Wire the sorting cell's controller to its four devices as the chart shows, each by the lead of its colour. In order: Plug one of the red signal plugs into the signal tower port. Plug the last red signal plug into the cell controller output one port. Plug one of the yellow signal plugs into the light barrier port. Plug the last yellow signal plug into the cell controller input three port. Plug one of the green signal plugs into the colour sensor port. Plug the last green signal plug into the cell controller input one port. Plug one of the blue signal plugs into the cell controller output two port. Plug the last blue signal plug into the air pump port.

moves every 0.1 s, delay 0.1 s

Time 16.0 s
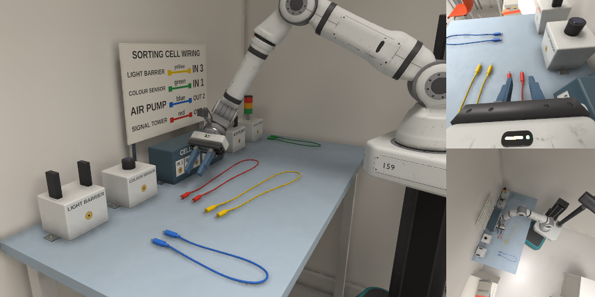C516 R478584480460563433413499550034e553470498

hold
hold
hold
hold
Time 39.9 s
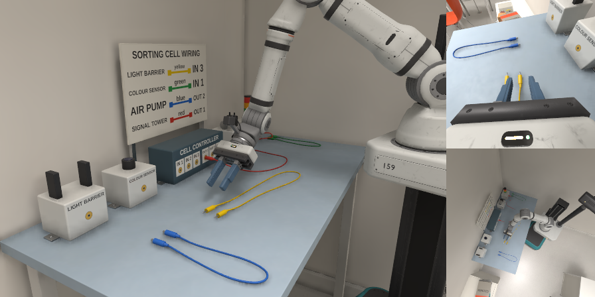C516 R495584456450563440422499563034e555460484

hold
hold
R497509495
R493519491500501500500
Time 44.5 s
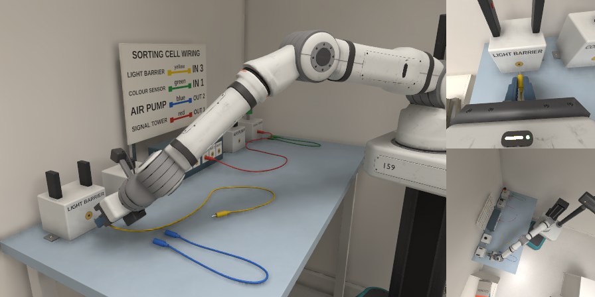C516 R432589423433562539550500586011e544502429

R493498504
R493499504
R493499504
R492499505
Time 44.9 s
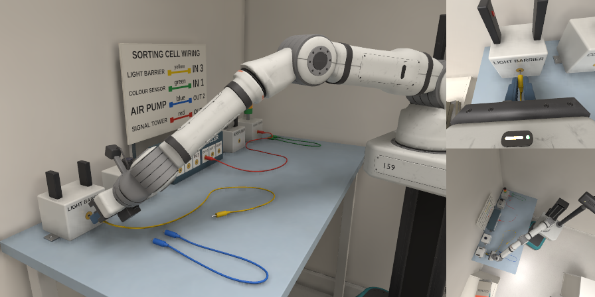C516 R429588425433563540550500586011e543504430

R490500506
R489500507
R488500508
R489500507
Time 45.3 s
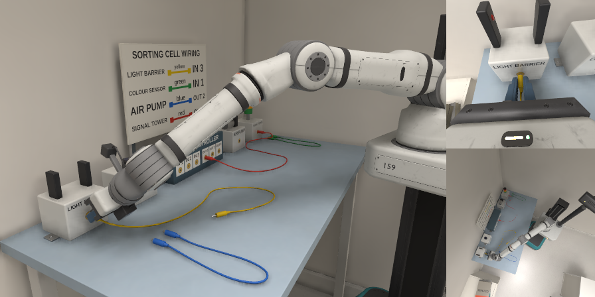C516 R427587426433563540551499586011e542506431

hold
hold
R497500503
R501500500
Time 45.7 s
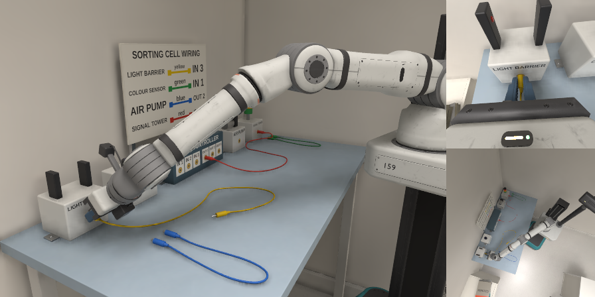C516 R426588426434564539551499586011e542507432

R502500500
hold
hold
R502499499500500500513
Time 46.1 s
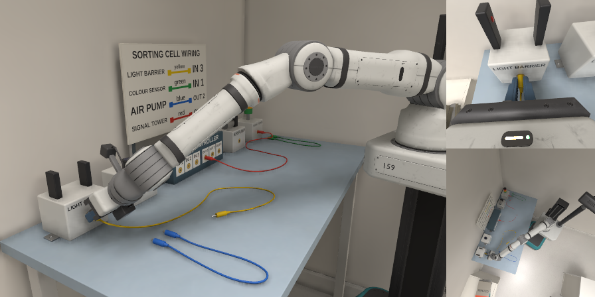C516 R426588426432562539550500587011e542506432

hold
hold
hold
R501499500
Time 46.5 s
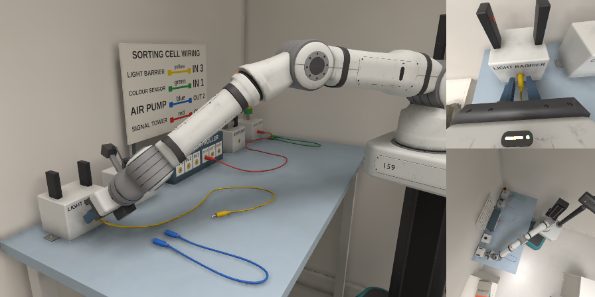C516 R426587426432562539550500587024e542506431

R503491499
R508482498500499500510
R520481501500494500500
R532485507500488500500
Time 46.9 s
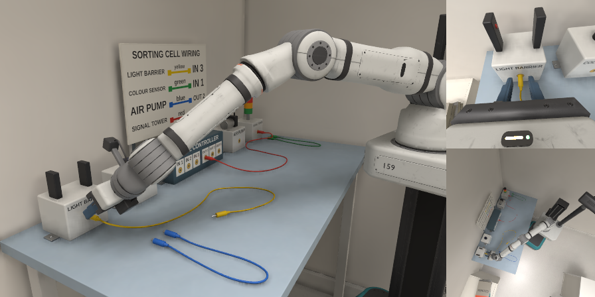C516 R429583425432562538549500587034e543501431

R540492512500483500500
R543498514500481500500
R543502514500481499500
R542502514500482499500
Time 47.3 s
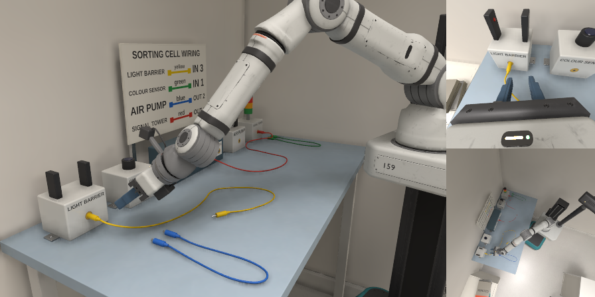C516 R445580430424562520525500597034e549477437

R542501514500481499500
R543501514500480499500
R544501515500480499500
R546501515500479500500
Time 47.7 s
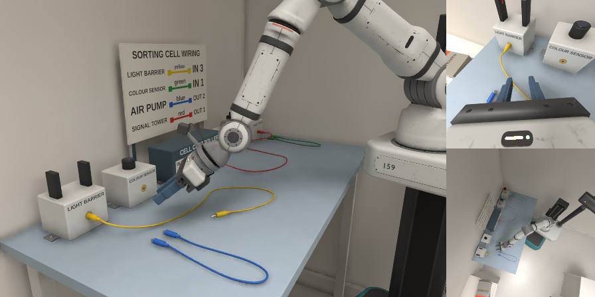C516 R464581436422563498497499600034e554464446

R548501515499478500500
R549502515499479500500
R549504515500481500500
R548505514500483500500
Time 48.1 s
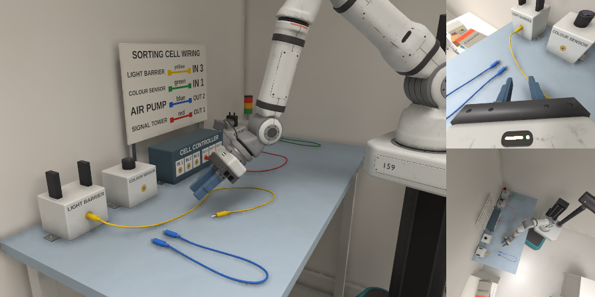C516 R485581442426563475467500594034e557457458

R544505514500485500500
R534504511500489500500
R522503507500493500500
R510502503
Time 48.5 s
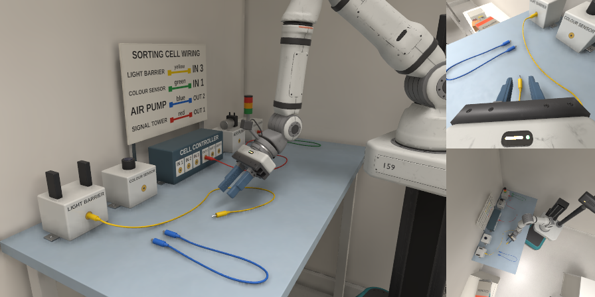C516 R502583447433563461450500586034e558455468

R503501501
hold
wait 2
R499502500
R495509497500501500500
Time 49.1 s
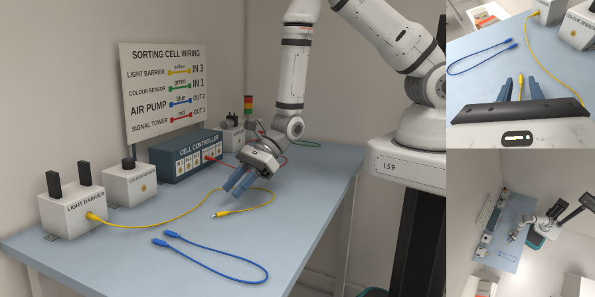C516 R504584447433563460448500586034e557455470

R490518494500502501500
R489522493
R490522494500501500500
R493518496
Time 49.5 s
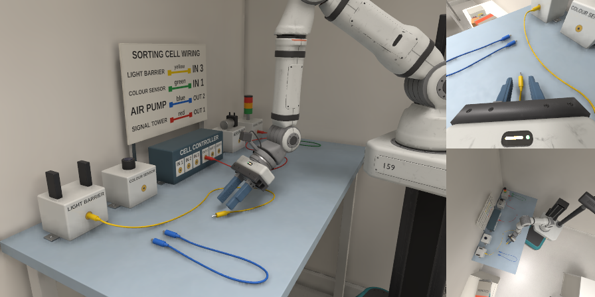C516 R500591445432563461450499587034e553461467

R495514497
R497507499
R500502500
hold
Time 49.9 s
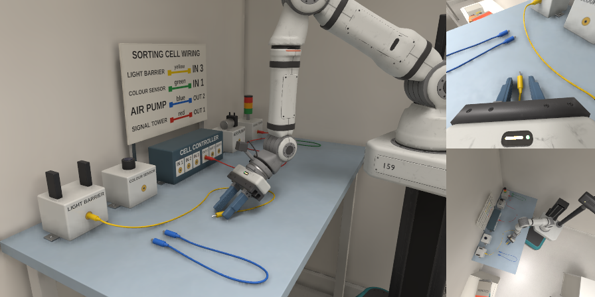C516 R498596444432563462450499587034e549467466

R500500500500501500466
R500500500
R500500500500500500500
hold
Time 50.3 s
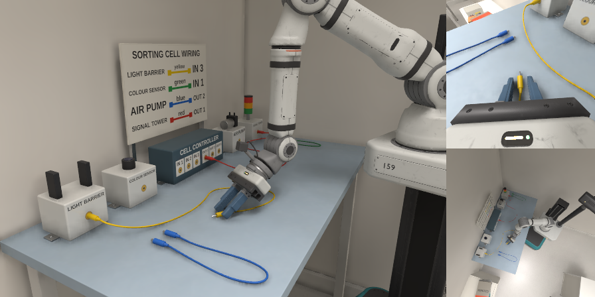C516 R498596444432563462451500587024e549467466

R500500500
hold
hold
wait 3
R500489502
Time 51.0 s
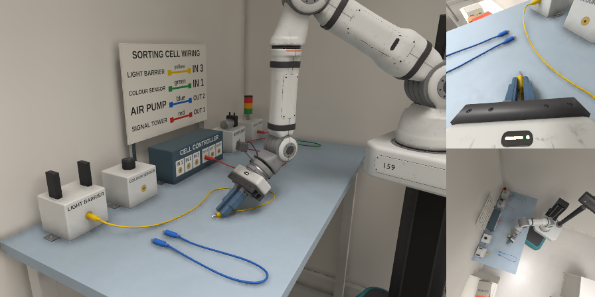C516 R498596444432563462451499587011e549467466

R500480506500502500500
R498479522500510500500
R495485540500518500500
R493492551500522500500
